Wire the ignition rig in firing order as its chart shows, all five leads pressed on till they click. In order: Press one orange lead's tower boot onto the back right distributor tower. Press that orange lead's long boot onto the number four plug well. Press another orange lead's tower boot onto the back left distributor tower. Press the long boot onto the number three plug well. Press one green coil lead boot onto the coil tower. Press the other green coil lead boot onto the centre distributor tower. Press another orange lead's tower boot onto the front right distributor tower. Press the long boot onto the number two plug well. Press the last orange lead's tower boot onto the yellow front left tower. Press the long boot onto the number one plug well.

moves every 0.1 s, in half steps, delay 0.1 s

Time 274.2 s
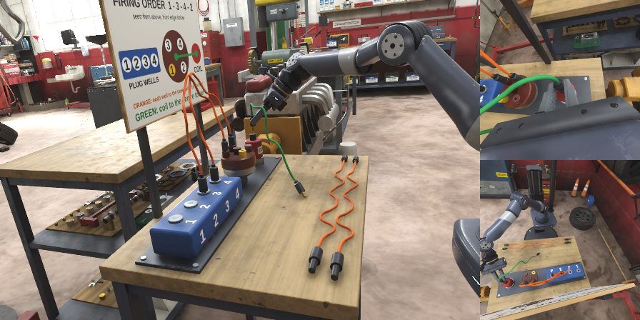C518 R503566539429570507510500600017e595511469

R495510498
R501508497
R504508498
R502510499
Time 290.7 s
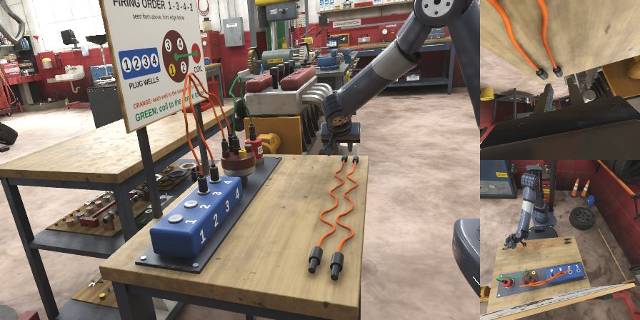C518 R575593526526571566407500536030e604491444

R512544523
R506532513
R502520504
R500508500
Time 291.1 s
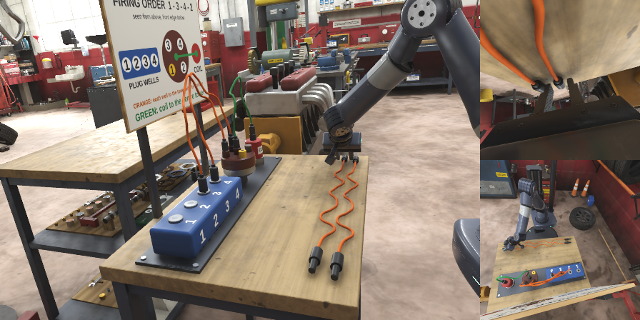C518 R577601531526571566407500536030e601496451

R502502499
hold
hold
R500500500500498500470
hold
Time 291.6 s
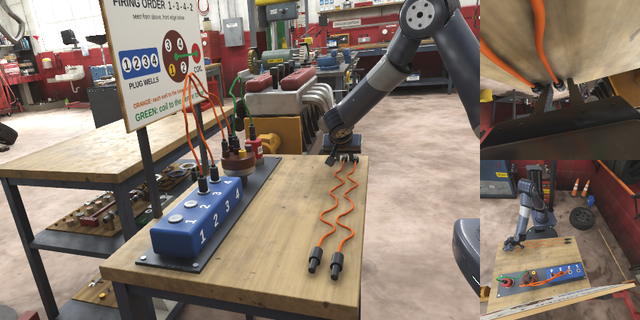C518 R577602531525571566407500536030e600497452

hold
hold
hold
hold
R501480497
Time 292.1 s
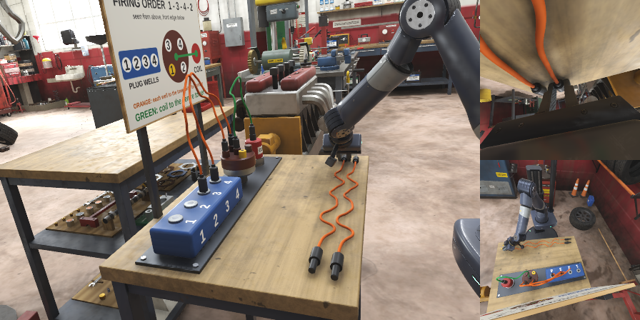C518 R577602531525571566406500535017e600497452

R498458496499502503500
R487434491495508512500
R476416488488516520500
R468416480481522530500
